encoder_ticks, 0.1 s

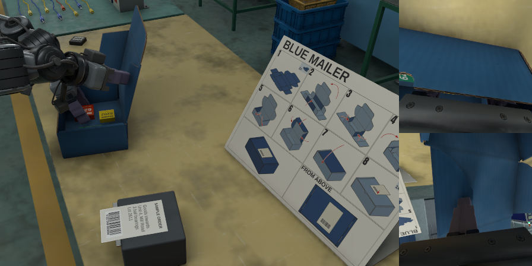R joints 44 6 -34 53 -38 -15 24, 718 32 1021, 55 67 -50, -77 64 0, 0. L joints 22 7 -32 74 -11 -76 57, 577 115 869, 33 9 -94, -27 96 0, 67. Torso joints 557. Base. Camera 928 -792 1489, -3 80 -60, 100 4 0
2548,2118,1662,2656,1621,1874,2325,0,2299,2125,1687,2895,1925,1187,2695,67,557,0,0,2048

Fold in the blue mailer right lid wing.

2461,2177,1695,2863,1626,1788,2392,0,2298,2127,1682,2882,1927,1203,2695,66,557,0,0,2048
